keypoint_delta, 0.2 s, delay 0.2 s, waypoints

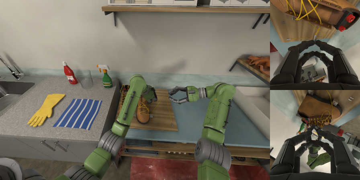R 236 463 459, -82 47 32, -4 52 -86, 14, tips 18 -15 147, 18 15 146, -18 15 147, -18 -15 146. L 132 520 502, 47 80 38, -17 -34 92, 1, tips 18 8 146, 18 -8 146, -18 -7 146, -18 5 146. Base. Camera 731, 0 67 74, 100 0 0

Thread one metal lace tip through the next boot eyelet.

R494503512482476483476465469t500501500i500501500m500500500r500501500 L462494504551476471551467478t500494497i500510496m500508496r500491496 B499499500
